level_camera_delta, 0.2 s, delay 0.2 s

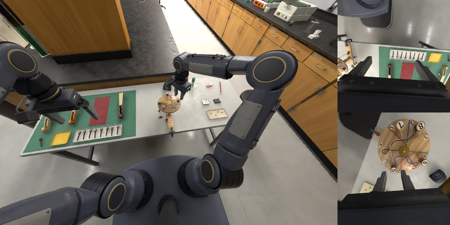R 62 517 464, -1 100 1, -69 -1 73, 36. L -330 354 210, 0 100 0, -99 0 -16, 110. Camera 731, 0 83 55, 100 0 0

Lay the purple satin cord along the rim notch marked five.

R499529501500500500500 L500500500
